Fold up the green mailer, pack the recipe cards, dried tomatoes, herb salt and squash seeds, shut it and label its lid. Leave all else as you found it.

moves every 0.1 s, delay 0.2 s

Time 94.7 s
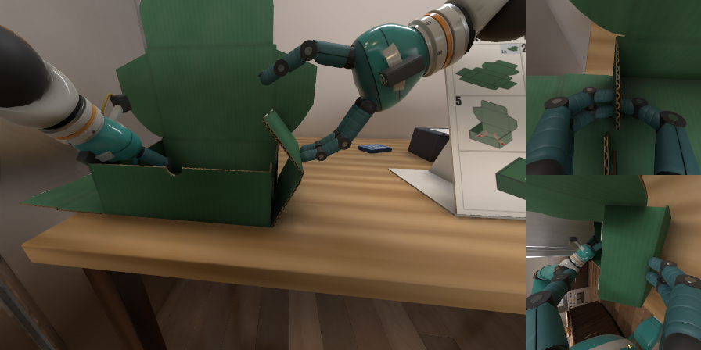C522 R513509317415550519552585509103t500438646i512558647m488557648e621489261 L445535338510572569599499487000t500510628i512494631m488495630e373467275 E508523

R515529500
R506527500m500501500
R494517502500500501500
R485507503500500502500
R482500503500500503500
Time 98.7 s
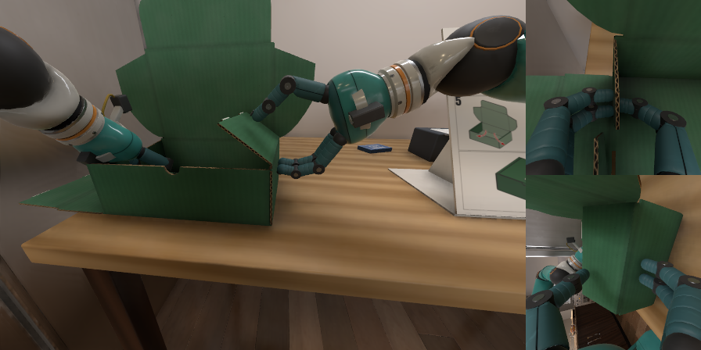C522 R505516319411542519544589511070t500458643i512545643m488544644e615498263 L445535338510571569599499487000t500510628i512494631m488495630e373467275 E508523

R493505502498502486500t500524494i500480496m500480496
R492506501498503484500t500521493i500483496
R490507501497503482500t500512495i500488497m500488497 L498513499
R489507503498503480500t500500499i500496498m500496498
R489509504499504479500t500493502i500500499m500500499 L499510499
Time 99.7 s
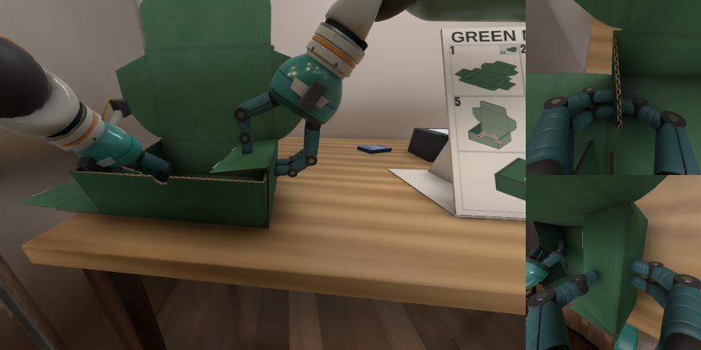C522 R501524322455586525588547500045t500470638i512532640m488532640e598478284 L445536338510571570599499487000t500510628i512493631m488495630e373468275 E508523

R498518507503504487500i500499500m500499500
R500518507502503490500 L499513499
hold
R501514504
hold
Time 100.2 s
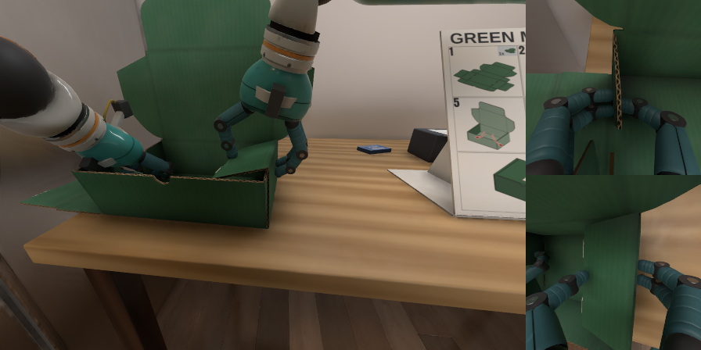C522 R499526325478591535597525496064t500458639i512539641m488539642e585473291 L445537338510571570599499487000t500510628i512493631m488495630e374469276 E508523

hold
hold
L499512499498500500500t500492496i500509495m500508496
L499511500493500500500t500489494i500512494m500510495
L499511500491501501500m500510494
L499510500490501501500i500512494
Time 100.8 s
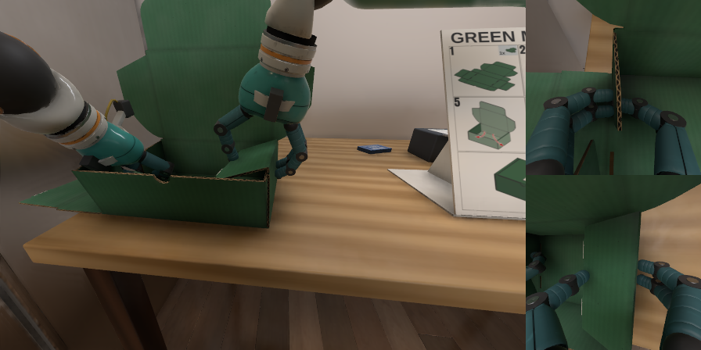C522 R499526325479591535597524496063t500459639i512539641m488539642e585473291 L445537338509574567599499487000t500510628i512493630m488495630e374468276 E508523

L500510500489501501500
L500509500490501501500
hold
L501509500497500500500
hold
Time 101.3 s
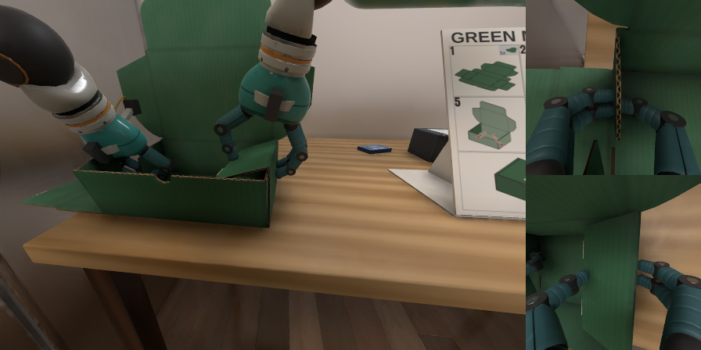C522 R499526325479591535597524496063t500459639i512539641m488539642e585473291 L444537338508583555599499487000t500510628i512494630m488495630e375466278 E508523

hold
L500502502500500500500
hold
R502513503
hold
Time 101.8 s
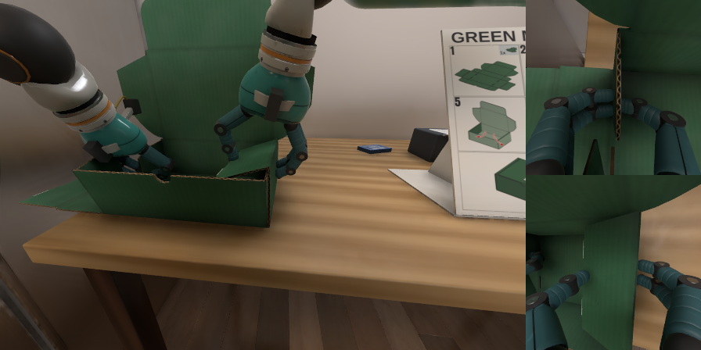C522 R499526325479591535597524496063t500459639i512539641m488539642e585473291 L444537338508583555599498488000t500509628i512494630m488494631e375465278 E508523

L500501502500500500500
hold
Lm500511493
hold
L500501501
hold
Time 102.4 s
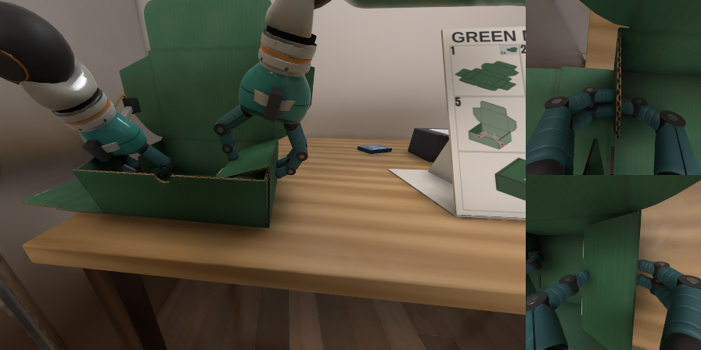C522 R499526325479591535597524496063t500459639i512539641m488539642e585473291 L444536338507583555599499489000t500509628i512494631m488494631e375465278 E508523

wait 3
Lt500494496i500506496m500507496
Lt500499500i500501500m500501500
Lt500501500i500499500m500499500
Lt500503500i500497500m500497500
Lt500504499i500496499m500496499
Lt500508500i500491499m500490499
Lt500510501i500489500m500489500
Lt500506501i500491500m500491500
